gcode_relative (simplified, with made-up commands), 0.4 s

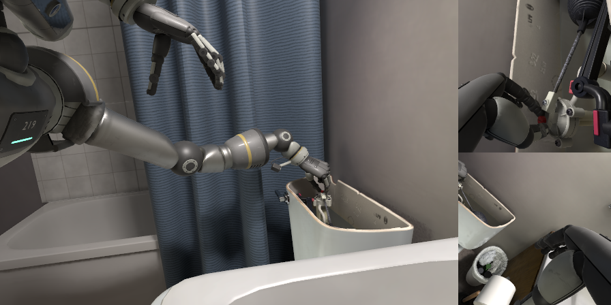R 524 28 1037, 0 0 -100, 100 0 0, 81, tips 13 -10 103, 18 89 104, 3 90 105, -11 90 102, -24 88 86. L 889 414 700, 32 27 -91, -66 75 -1, 2, tips 13 -30 104, 17 -49 105, 6 -38 53, -8 -35 48, -18 -35 43. Camera 545 -427 1017, 8 98 -19, 99 -10 -10

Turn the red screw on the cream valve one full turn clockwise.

T1 G91 G1 X0.0 Y0.5 Z0.0
T2 G91 G1 X1.2 Y1.6 Z0.0 A-10.3 B9.8 C43.7 S6.1
T2 M100 (thumb) -0.3 3.3 0.1
T2 M100 (index) 0.3 -3.3 -0.1
T2 M100 (middle) 0.0 0.0 1.1
T2 M100 (ring) 0.1 -0.1 0.9
